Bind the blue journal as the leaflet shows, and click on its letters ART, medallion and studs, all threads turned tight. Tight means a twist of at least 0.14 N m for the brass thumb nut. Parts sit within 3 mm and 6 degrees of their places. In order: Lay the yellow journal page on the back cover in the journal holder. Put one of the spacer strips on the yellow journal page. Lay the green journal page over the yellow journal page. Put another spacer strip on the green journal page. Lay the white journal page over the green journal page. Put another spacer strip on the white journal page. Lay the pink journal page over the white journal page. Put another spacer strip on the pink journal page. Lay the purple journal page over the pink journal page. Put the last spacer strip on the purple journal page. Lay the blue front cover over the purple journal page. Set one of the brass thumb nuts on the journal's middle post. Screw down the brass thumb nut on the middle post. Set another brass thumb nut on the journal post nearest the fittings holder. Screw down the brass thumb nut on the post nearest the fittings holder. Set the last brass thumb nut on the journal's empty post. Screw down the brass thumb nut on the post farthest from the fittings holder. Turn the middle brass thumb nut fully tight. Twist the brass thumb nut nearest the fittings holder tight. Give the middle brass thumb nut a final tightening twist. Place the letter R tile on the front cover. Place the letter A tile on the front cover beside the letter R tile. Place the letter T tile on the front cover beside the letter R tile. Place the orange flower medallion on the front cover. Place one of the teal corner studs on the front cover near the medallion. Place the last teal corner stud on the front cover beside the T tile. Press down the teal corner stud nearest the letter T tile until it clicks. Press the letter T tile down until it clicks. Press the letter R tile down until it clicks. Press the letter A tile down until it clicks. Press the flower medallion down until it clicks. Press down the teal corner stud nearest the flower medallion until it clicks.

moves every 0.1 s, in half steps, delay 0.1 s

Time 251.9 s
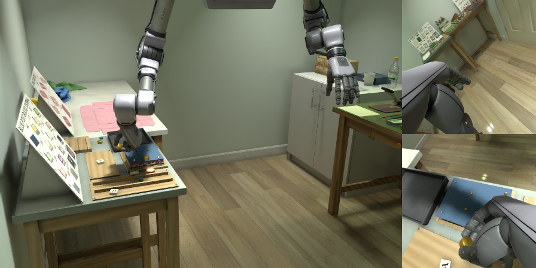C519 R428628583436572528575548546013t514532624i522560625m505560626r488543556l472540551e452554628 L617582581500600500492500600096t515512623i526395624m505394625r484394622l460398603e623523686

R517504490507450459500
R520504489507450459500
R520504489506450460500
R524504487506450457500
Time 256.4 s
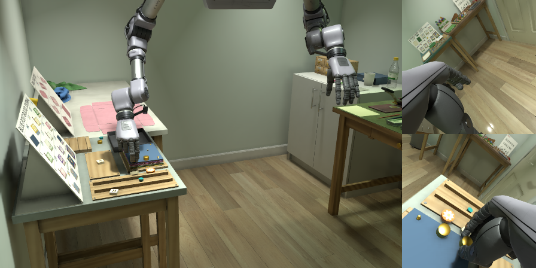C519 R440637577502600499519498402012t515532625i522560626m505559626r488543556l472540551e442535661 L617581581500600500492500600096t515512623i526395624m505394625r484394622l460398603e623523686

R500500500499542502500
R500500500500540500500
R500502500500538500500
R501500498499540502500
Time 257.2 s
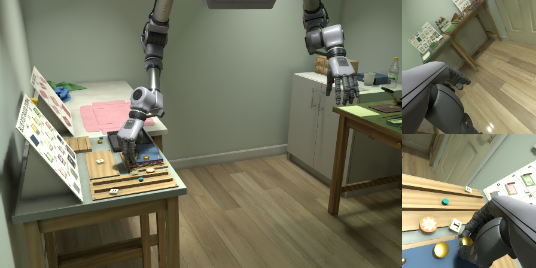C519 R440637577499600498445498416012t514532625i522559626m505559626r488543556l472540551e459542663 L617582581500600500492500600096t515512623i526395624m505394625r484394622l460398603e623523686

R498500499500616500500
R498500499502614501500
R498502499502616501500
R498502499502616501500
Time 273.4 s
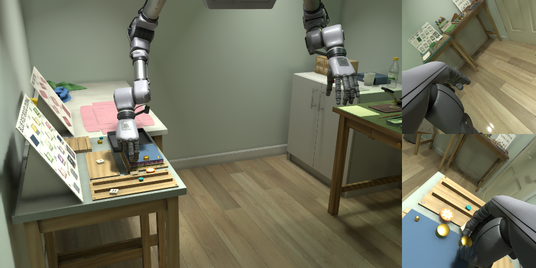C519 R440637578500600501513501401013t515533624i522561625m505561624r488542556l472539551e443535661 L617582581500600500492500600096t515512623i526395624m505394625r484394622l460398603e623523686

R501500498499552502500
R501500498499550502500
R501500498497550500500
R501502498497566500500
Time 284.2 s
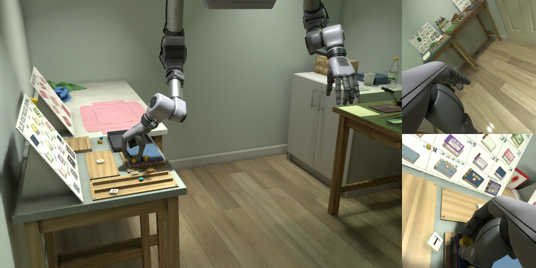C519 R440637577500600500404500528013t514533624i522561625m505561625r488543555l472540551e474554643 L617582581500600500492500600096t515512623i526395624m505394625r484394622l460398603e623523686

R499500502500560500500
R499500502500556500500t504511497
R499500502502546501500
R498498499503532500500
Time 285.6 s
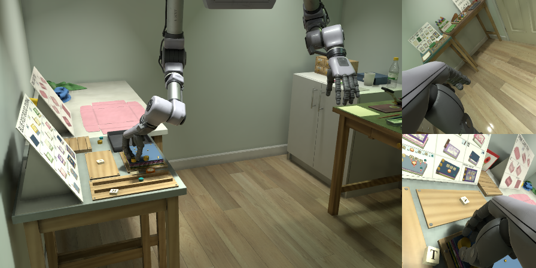C519 R440635577494600502405493529017t514531624i522564625m505562624r488543555l472540551e476555642 L617581581500600500492500600096t515512623i526395624m505394625r484394622l460398603e623523686

R504498505499384504500t501497500m500504500r500499505l500499504
R502502504499392502500i500501500r500499505l501498505
R499506504498408499500r500499505l500499505
R499508504498434499500i500501500m500501501r500499505l500499504
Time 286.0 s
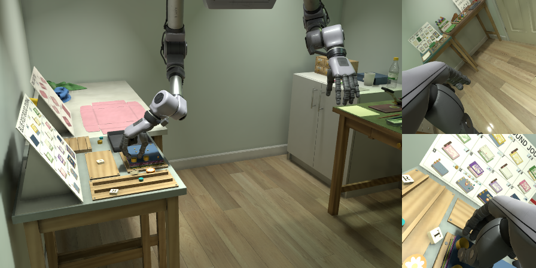C519 R440635578492600497412491454022t515528624i522566625m505565624r488542561l473538556e470546659 L617582581500600500492500600096t515512623i526395624m505394625r484394622l460398603e623523686

R500506503498464499500r500499504l500500503
Rt500499500r500499503
Rl500500501
hold
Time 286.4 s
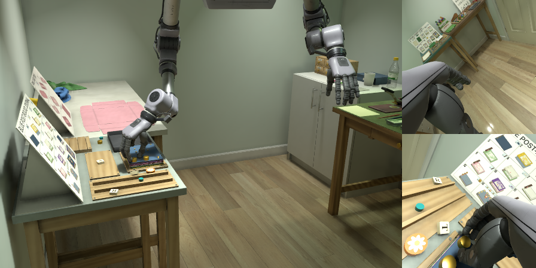C519 R440636578493600495420491440024t515527624i522566625m505566625r489540566l473538559e466544662 L617582581500600500492500600096t515512623i526395624m505394625r484394622l460398603e623523686

hold
R500500497
R501500496t500501500m500498500
R501500496t500504500i500496500m500495500
Rm500495500
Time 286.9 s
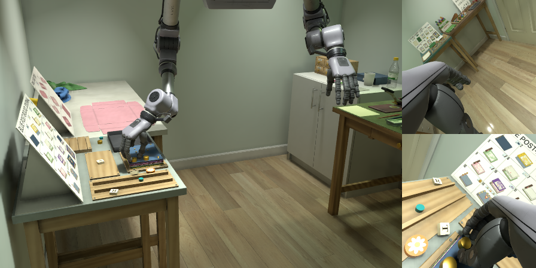C519 R440636577493600495420491440021t515529624i522565625m505564625r489540566l473538559e466544661 L617582581500600500492500600096t515512623i526395624m505394625r484394622l460398603e623523686

Rt500504500i500496500m500495500
Rt500503500i500496500m500499499
Rt500499500i500496500m500500499
Ri500496500
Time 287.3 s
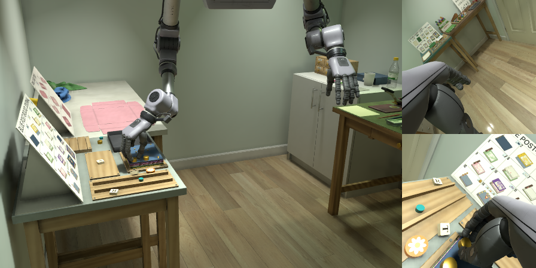C519 R440636577493600495420491441016t514530624i522561625m505562625r489540566l473538559e466544661 L617582581500600500492500600096t515512623i526395624m505394625r484394622l460398603e623523686

Rt502520493i499491497m500489496r500500499l500500499
Rt505537483i499483492m500481491r500500497l500500497
Rt505534484m500483492
R500502500t505531486i499487494r500500497l500500498
Rr500500497l500500498
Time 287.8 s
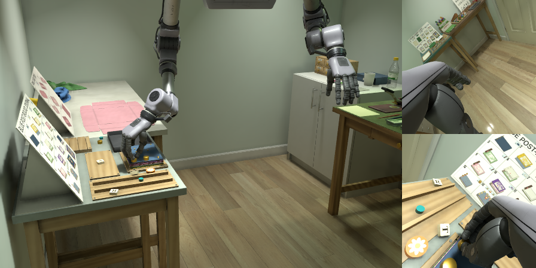C519 R440636577493600495420491441004t514539622i521556624m505560625r489540563l473538556e466544661 L617582581500600500492500600096t515512623i526395624m505394625r484394622l460398603e623523686

Rt505528486l500500498
Rt505529485i499487494m500483491r500500497l500500498
Rt505529484r500501498l500501498
Rt505530484i499486494m500482491
R500508500t506531483m500482490r500501499l500501499
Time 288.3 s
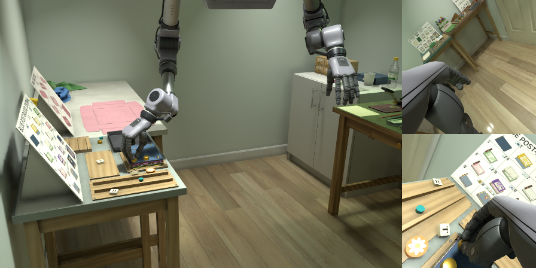C519 R440636577493600495420491441004t514539622i521556624m505560625r488541559l473538553e466544661 L617582581500600500492500600096t515512623i526395624m505394625r484394622l460398603e623523686

R500512500
R500514500t506533482i499485493m500481490l500501499
R500518500500502500500t506534480m500480489
R499518502500510500500i499484492
R499518502501520498500t507535479r500501499
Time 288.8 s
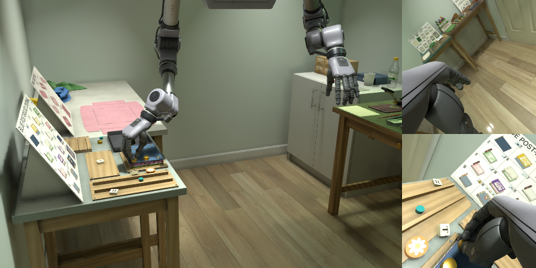C519 R440636577492600495419491442004t514539622i521556624m505560625r488542558l472539552e467545661 L617582581500600500492500600096t515512623i526395624m505394625r484394622l460398603e623523686

R499518502503526500500
R499518502503526500500t508537478i499483492m500479488
R498518503500526500500t509537477m500478488
R499516504500526500500t509538476i499483491m500478487
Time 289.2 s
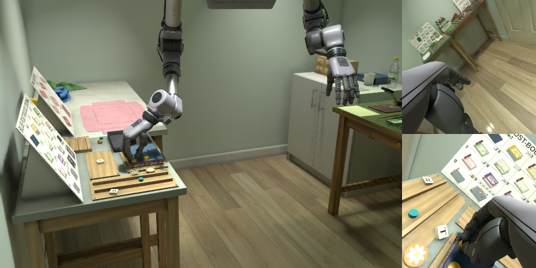C519 R440636576492600497410491457003t511539622i521554623m505559625r488543557l472539552e471547658 L617582581500600500492500600096t515512623i526395624m505394625r484394622l460398603e623523686

R498516506501526498500
R498516506501526498500t511539475i499482491m500477487
R500516507501528498500t512539474m500476486r500500499l500501499
R499516509501528498500
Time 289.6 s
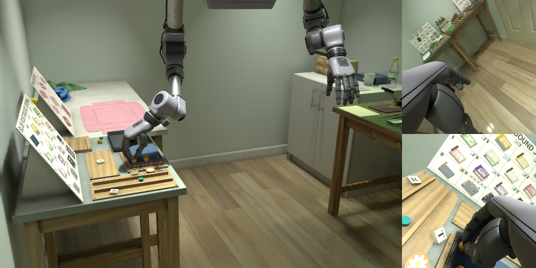C519 R440636576491600498404491475002t509540621i521553623m505560624r488543557l472540552e474550654 L617582581500600500492500600096t515512623i526395624m505394625r484394622l460398603e623523686

R499516509501526498500t513540473i499482490m500475486
R500518510501526498500t513541471m500475485
R500518510501528498500
R500516510501526498500t514542471i499481489m500474485
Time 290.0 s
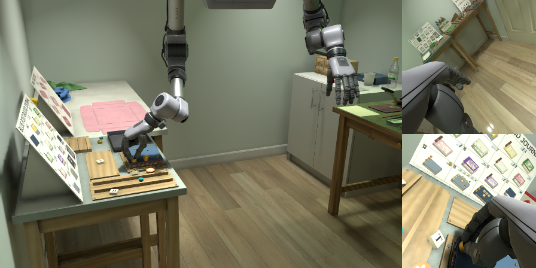C519 R440636576491600499401491493001t508540621i521553623m505560624r488542556l472540551e476552649 L617582581500600500492500600096t515512623i526395624m505394625r484394622l460398603e623523686

R502516511501520498500
R502516511501514498500
R502516511501510498500
R502516511501510498500
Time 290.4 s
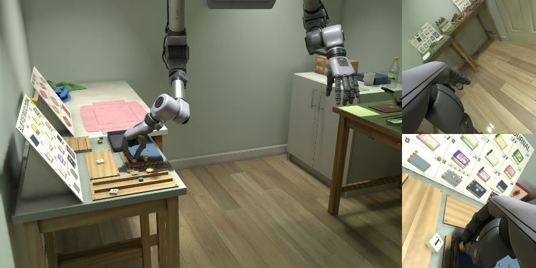C519 R440636576491600501401491506001t508540621i521553623m505560624r488542556l472540551e476553647 L617582581500600500492500600096t515512623i526395624m505394625r484394622l460398603e623523686

R502516511501510498500
R504516512501512498500
R504516512501512498500
R504516512501510498500
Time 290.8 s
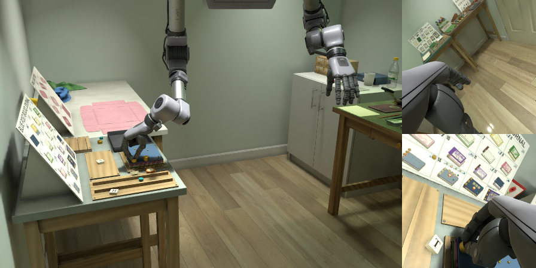C519 R440636576491600501401491512001t508540621i521553623m505560624r488542556l472540551e477554645 L617582581500600500492500600096t515512623i526395624m505394625r484394622l460398603e623523686

R504516512501510498500
R504516512501510498500
R504516512501510498500
R504516512501512498500
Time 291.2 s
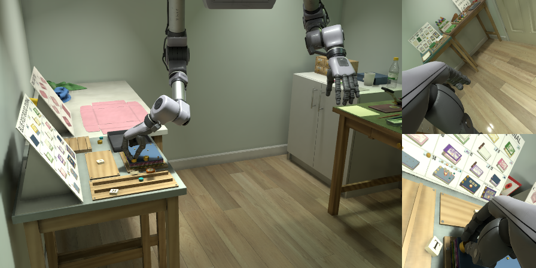C519 R440636576491600502402490518001t508541621i521553623m505560624r488542556l472540551e477554643 L617582581500600500492500600096t515512623i526395624m505394625r484394622l460398603e623523686

R504516512500512497500
R504516512500510497500
R505516511501510498500
R506516512501510498500
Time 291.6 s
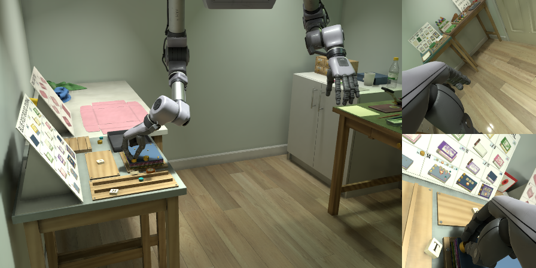C519 R439636576491600502403491524001t508540621i521552623m505560624r488542556l472540551e477555641 L617582581500600500492500600096t515512623i526395624m505394625r484394622l460398603e623523686

R506516512501510498500
R506516512501512498500
R506516512500512497500
R506516512500510497500
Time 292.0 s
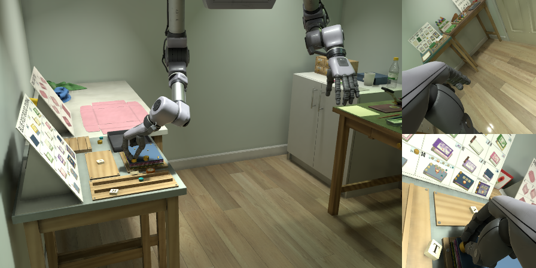C519 R439636576491600503405490531001t507541621i521552623m505561624r488542556l472540551e477555640 L617582581500600500492500600096t515512623i526395624m505394625r484394622l460398603e623523686

R506516512501510498500
R506516512501512498500
R506516512500512497500
R506516512500510497500
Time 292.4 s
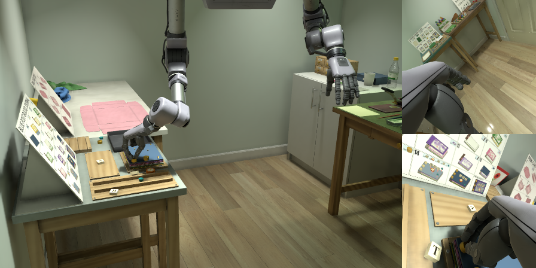C519 R439636576491600504407490537001t507541621i521552623m505561624r488542556l472540551e476556638 L617582581500600500492500600096t515512623i526395624m505394625r484394622l460398603e623523686

R506516512500510497500
R506516512501512498500
R506516512501512498500
R506516512500510497500
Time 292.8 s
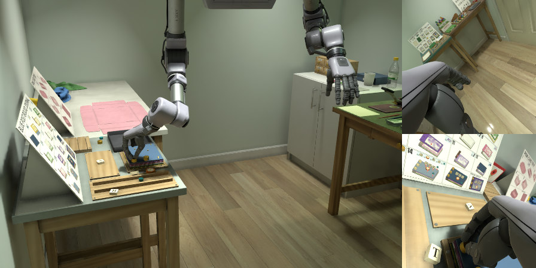C519 R439636576491600504410490542001t506541621i521552623m505561624r488542556l472540551e476556636 L617582581500600500492500600096t515512623i526395624m505394625r484394622l460398603e623523686

R506516512500510497500
R508516513501510498500
R509516511501508498500
hold
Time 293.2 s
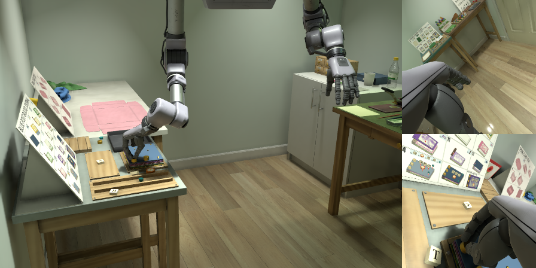C519 R439636576491600505412490547000t506541621i521551622m505561624r488542556l472540551e476557635 L617582581500600500492500600096t515512623i526395624m505394625r484394622l460398603e623523686

hold
R508510513500502497500t515538475i499485491m500476487
R508504513500500497500t511522491i500497498m500487494r500499504l500498503
R506502512t507496502i501510502m500501500r500497507l501497506
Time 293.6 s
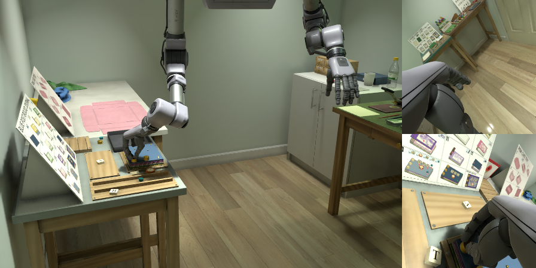C519 R439636576492600505412491547001t506541621i521552622m505561624r488542556l472540551e476557635 L617582581500600500492500600096t515512623i526395624m505394625r484394622l460398603e623523686

R504498512t509486504i501514503m500505501r500499506l500499506
R503492510t507484504i501515503m500506501r500499506l500499505
R500488503t506485503i501507501m500505501
R501486498t502494501
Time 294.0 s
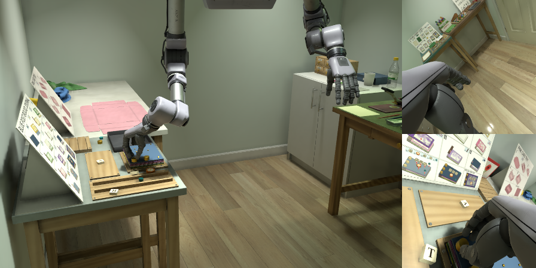C519 R440634577493600505412491548023t515528624i522567626m505566625r489540565l473538559e476556637 L617581581500600500492500600096t515512623i526395624m505394625r484394622l460398603e623523686

R500488500t500501500i500499500
hold
hold
hold
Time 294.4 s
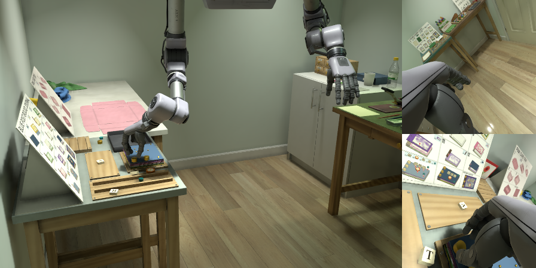C519 R440632577493600505413491548025t515527625i522567626m505567625r489540566l473537559e476556638 L617581581500600500492500600096t515512623i526395624m505394625r484394622l460398603e623523686

R479482502498496499500
R452464505498494499500
R420460509498490499500
R403470509500486497500
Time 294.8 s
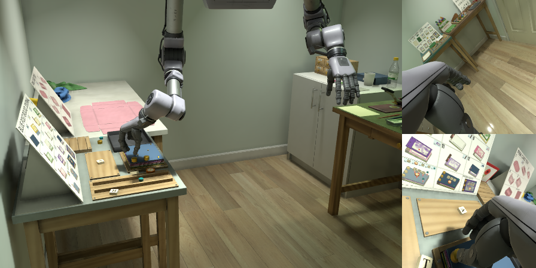C519 R431627578493600503410493544025t515527625i522566626m505567625r489540566l473537559e466554642 L617581581500600500492500600096t515512623i526395624m505394625r484394622l460398603e623523686

R391490511498484496500
R395510509498486496500
R424518507500490497500
R458518504498494499500
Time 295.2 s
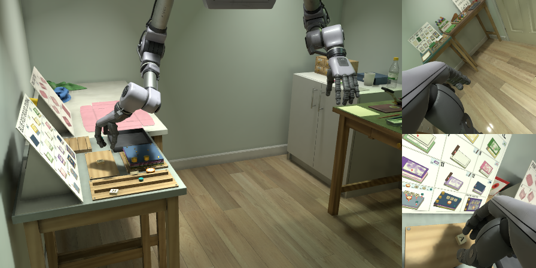C519 R410627580496600502406495535025t515527625i522566626m505567625r489540566l473537559e446547644 L617582581500600500492500600096t515512623i526395624m505394625r484394622l460398603e623523686

R483512503
hold
hold
hold
